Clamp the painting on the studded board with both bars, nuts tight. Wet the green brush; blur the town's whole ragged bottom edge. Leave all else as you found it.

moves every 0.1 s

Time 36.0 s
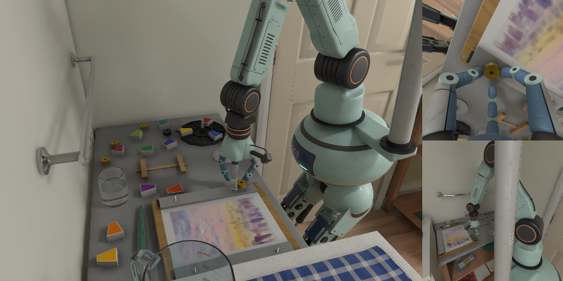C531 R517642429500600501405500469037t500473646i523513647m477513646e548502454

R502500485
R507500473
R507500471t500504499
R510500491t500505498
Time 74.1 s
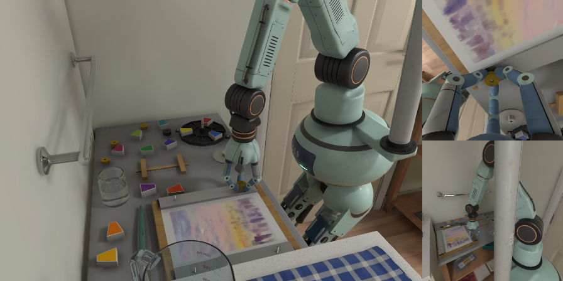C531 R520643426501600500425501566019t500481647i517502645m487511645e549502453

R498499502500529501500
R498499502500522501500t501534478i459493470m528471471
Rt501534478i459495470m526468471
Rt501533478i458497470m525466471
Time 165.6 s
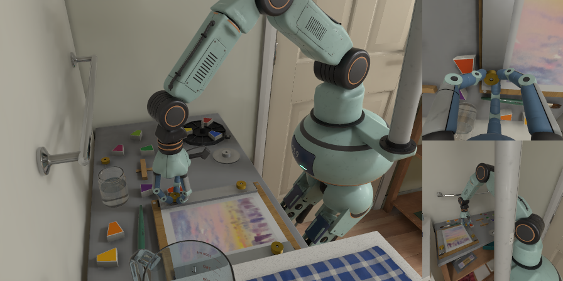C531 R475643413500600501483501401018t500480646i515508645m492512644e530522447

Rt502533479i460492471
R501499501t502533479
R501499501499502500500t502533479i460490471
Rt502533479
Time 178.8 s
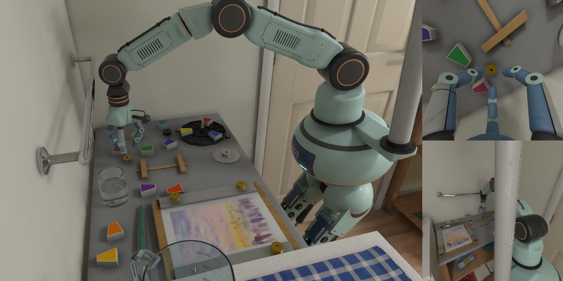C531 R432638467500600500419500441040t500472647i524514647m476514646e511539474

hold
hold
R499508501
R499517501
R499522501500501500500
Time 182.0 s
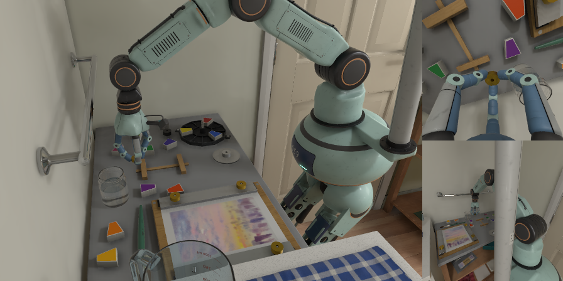C531 R446631442499600501439500421020t500482646i515509645m485510646e520527462

R529492447500483499500m525483482
R529494447500483499500t500523487i477485484m526482481
R530496446500483500500m525482482
R530496446499483500500
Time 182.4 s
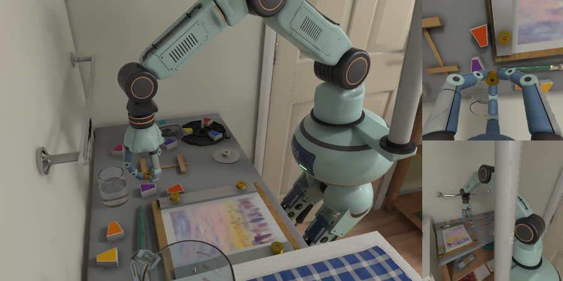C531 R460628415499600501465500406020t500482646i515509645m485510646e527523451

R529496447499483499500
R529497447500482499500
R530499446500482500500
R530499446499483500500
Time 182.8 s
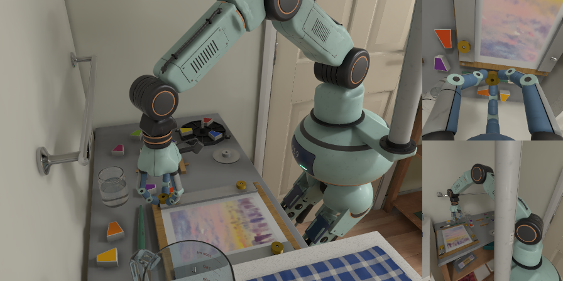C531 R473627391499600501491501400020t500482646i515509645m485510646e533524440

R530500447499483500500
R529500447500483500500
R528501450500484500500
R526503454499485500500
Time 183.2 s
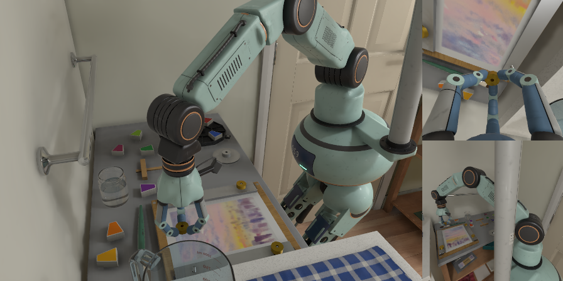C531 R485627369499600501516501401020t500482646i515509645m485510646e538529429

R521504463499488500500
R514504474500491500500
R508504486500495499500
R503502495
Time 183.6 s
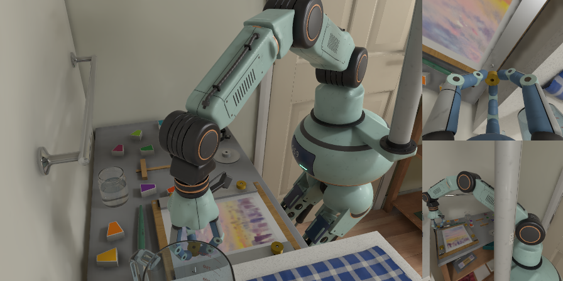C531 R490629359500600501527501404020t500482646i515509645m485510646e541534422

R500500499499500500500
Rt500524486m525481481
hold
hold
R499506500501500501500
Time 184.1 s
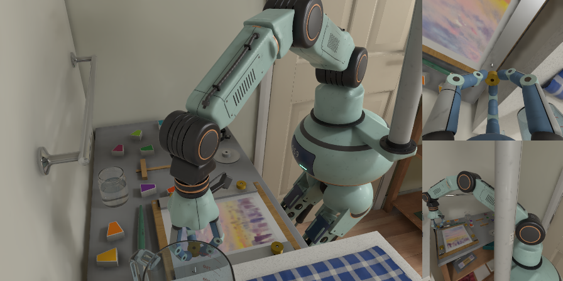C531 R490629359500600500527500404020t500482646i515509645m485510646e541534422

R499513500i477484484
R499518499502500502500t500525486m526480480
R499520499502500502500
R500516499501500502500
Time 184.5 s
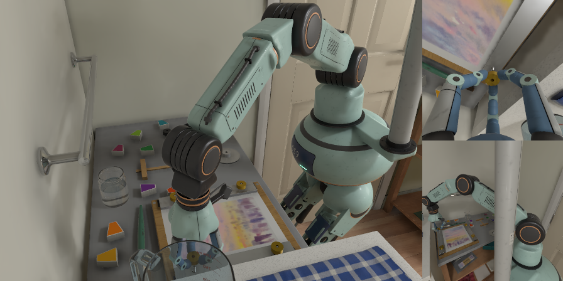C531 R490636359497600503527503404020t500482646i515509645m485510646e540538420

R500510500
R500508500
R500508500
R500507500t500524486m525480481
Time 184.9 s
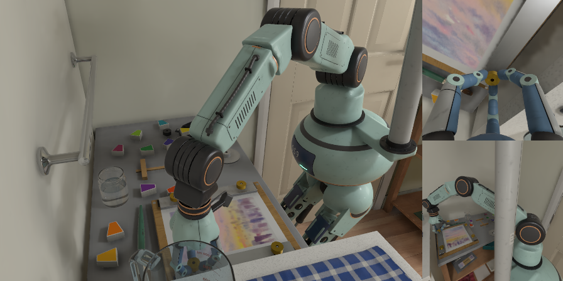C531 R490640359496600503527504404020t500482646i516509645m485510646e540540419

R499506500
R499504500
hold
hold
Rt500513494i488491493m513489492
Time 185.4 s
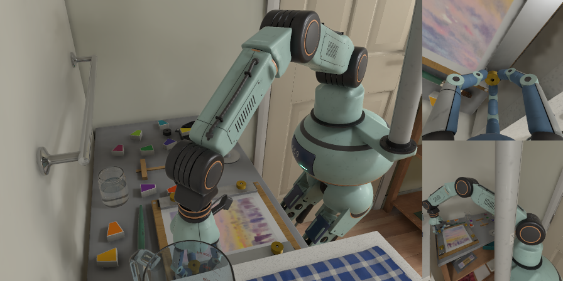C531 R490642359496600503527504404020t500482646i516509645m486509646e540541419

Rt500499500i499500500m501500500
R499501500t500498500i502501500m498501500
Rt500496500i503502500m496502500
Rt500495500i505503500m493503500
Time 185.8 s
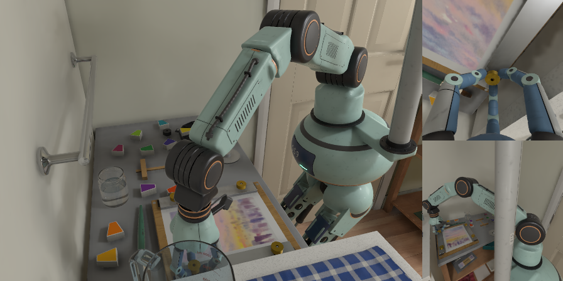C531 R490642359496600503527504404026t500479646i519510645m484511646e539541419

Rt500495500i505504501
hold
Ri501501501
R496500495500500499500
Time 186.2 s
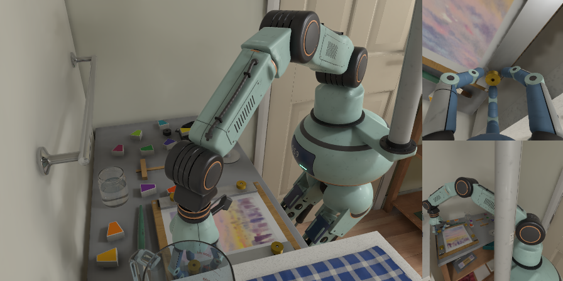C531 R490642359496600503527504404037t500474646i523513646m478513646e539541419

R489499487498500497500
R493500488497500497500
R508500498
R522500505
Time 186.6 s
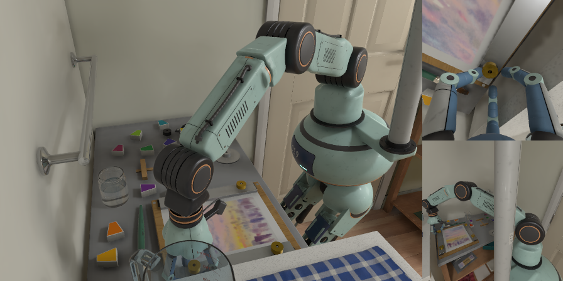C531 R487642355499600500527501404037t500473646i523513647m478514646e538544418

R530500506
R520500506
R496500512t500504499
R480501519t500501500
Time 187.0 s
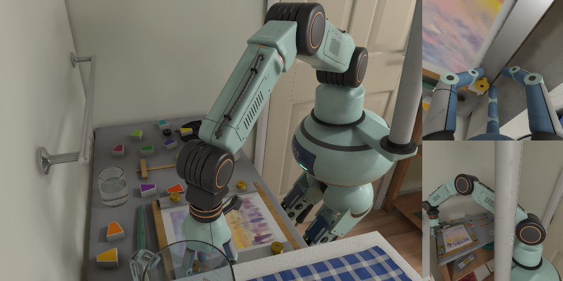C531 R495642359499600500527500404037t500474646i523513647m478514646e541537420

R477500523
R483500514
R492499491m502495500
R494500474m500498500
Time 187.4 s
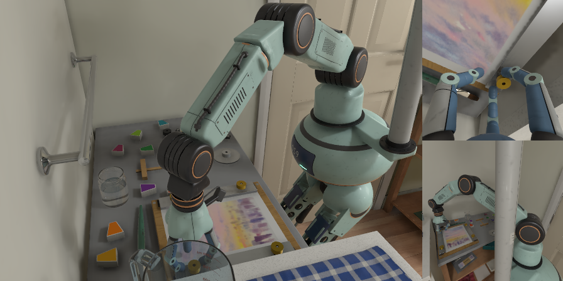C531 R488642363500600500527500404037t500474647i524512647m477514646e537539422

R492501469
R497501478500500500500m500501500
R513501497i496501499
R525499508i499500499
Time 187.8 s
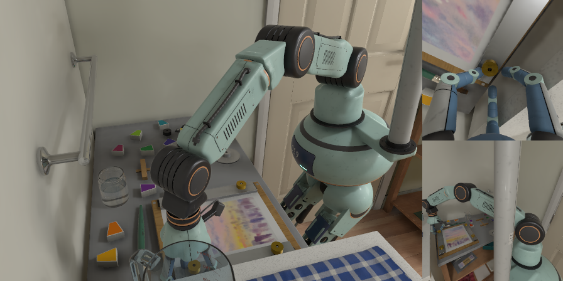C531 R488643355500600501527501404038t500473647i523513647m477513646e538546417

R532499508
R522500507
R496501512t500503499
R480501519
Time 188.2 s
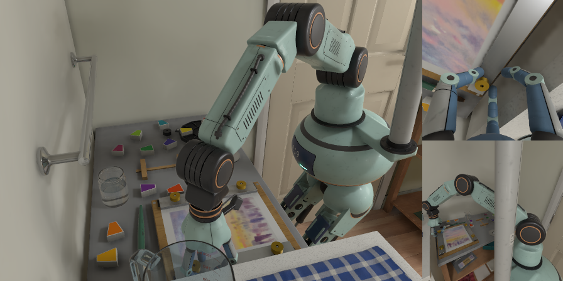C531 R495642359499600500527500404037t500473647i523513646m477514647e541537420

R477500523
R484500513m501495499
R492500490m502495499
R494500474m501498500
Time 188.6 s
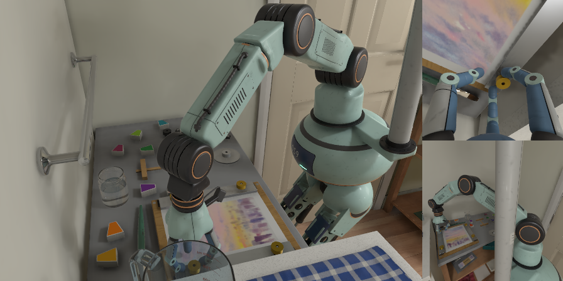C531 R488642363500600500527500404037t500474646i524512646m477513646e537539421

R491501469
R497501479i495502500m500501500
R513501497i496500500
R526499508i499500500
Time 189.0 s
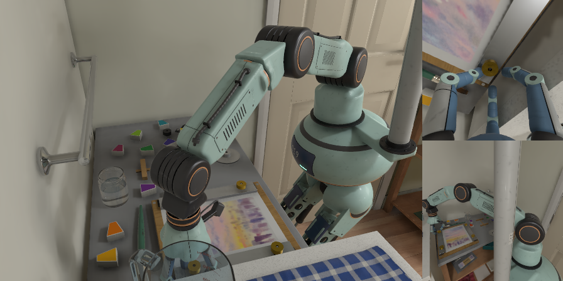C531 R488643355500600501527501404038t500473647i523514647m477513647e538546417

R532499508
R521500507
R497501512
R480501519
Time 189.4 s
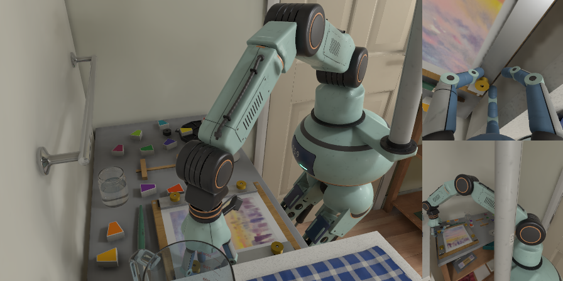C531 R495643359499600500527500404037t500474646i523514646m477514647e541537420

R477500523
R484500513
R492499491m502495499
R494500474m501498500
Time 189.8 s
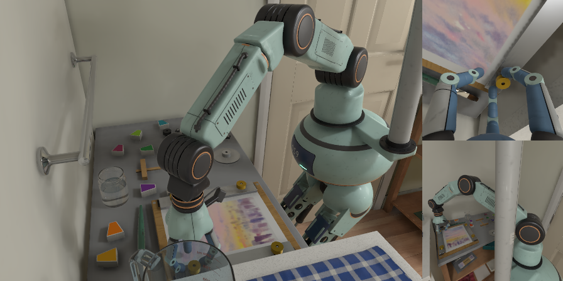C531 R488642364500600500527500404038t500474646i523514646m476514647e537539421

R491501469
R497501479m500501500
R513501498i497500500
R526499508
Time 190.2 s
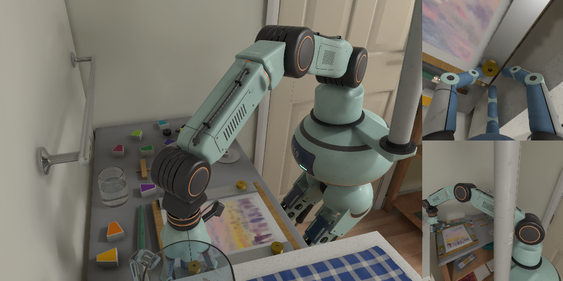C531 R488643355500600501527501404038t500473647i523514647m477513647e538546417

R532499507
R519500504
R490501506t500503499
R478501507
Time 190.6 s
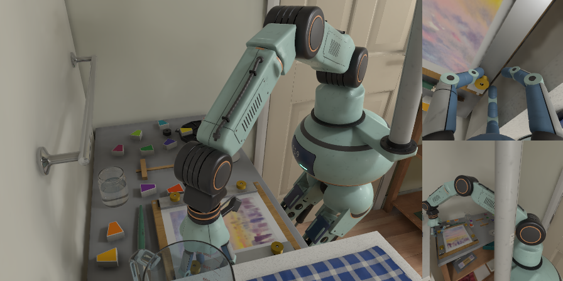C531 R493643358499600500527500404037t500474646i523514647m477514647e540539419

R487500504
Rt500499500
hold
hold
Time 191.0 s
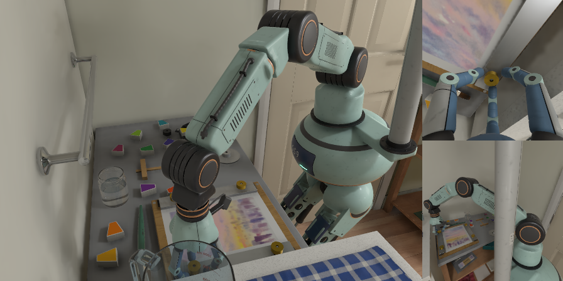C531 R490643359500600500527500404037t500473646i523514647m477514647e539541419

hold
R511500497
R520500496
R509500503
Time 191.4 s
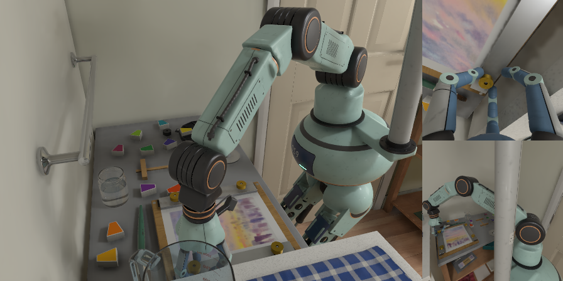C531 R494643358500600500527500404038t500473646i523514647m477514647e541539419

R491500512
R481500520
R481500520
R488500503m502494499
